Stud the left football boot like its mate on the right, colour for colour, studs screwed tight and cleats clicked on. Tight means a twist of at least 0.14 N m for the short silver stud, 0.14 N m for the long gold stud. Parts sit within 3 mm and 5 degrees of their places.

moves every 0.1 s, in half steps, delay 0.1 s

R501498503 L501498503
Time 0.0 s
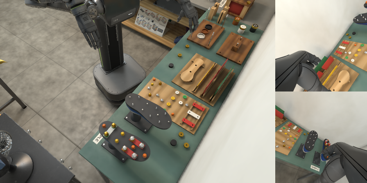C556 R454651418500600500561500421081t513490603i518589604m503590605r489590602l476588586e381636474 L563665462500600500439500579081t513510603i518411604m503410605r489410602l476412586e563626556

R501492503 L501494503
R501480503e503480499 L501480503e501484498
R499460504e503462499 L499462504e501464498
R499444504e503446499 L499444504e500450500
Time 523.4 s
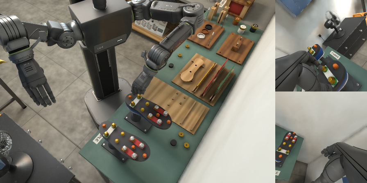C556 R429635339500600500553500415081t513490603i518589604m503590605r489590602l476588586e362620402 L506693379500600500571500570028t512489605i512433606m506464562r492466553l482467549e567644453

L565484505r500500502
L563484506
L565484507
L566486506
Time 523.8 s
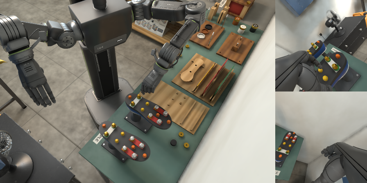C556 R429635339500600500553500415081t513490603i518589604m503590605r489590602l476588586e362620402 L517691380500600500571500570030t512490605i512432606m506464562r492466555l482467550e570645459

L565486505
L565486505
L563486506
L563486506
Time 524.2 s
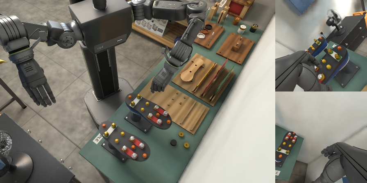C556 R429635339500600500553500415081t513490603i518589604m503590605r489590602l476588586e362620402 L528689380500600500571500570030t512490605i512432606m506464562r492466556l482467550e573647463

L558486506502500499500
L551488504e504500510
L534492502e501496504
L518496503
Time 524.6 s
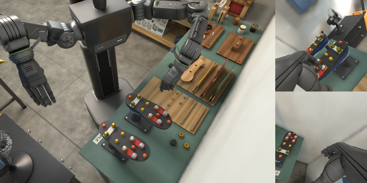C556 R429635339500600500553500415081t513490603i518589604m503590605r489590602l476588586e362620402 L537687380500600501572499570030t512490605i512432606m506464562r492466556l482467550e575648466

hold
hold
hold
hold
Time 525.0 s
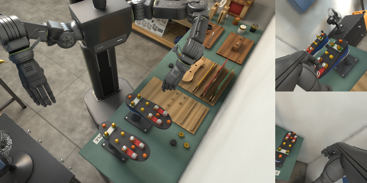C556 R429635339500600500553500415081t513490603i518589604m503590605r489590602l476588586e362620402 L538686381500600501571499570030t512490605i512432606m506464562r492466556l482467550e575648466

hold
L498498501
hold
hold
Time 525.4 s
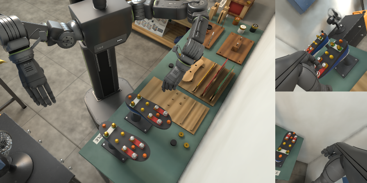C556 R429635339500600500553500415081t513490603i518589604m503590605r489590602l476588586e362620402 L538686380501600501571499570030t512490605i512432606m506464562r492466556l482467550e575647466

hold
hold
hold
hold
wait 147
done
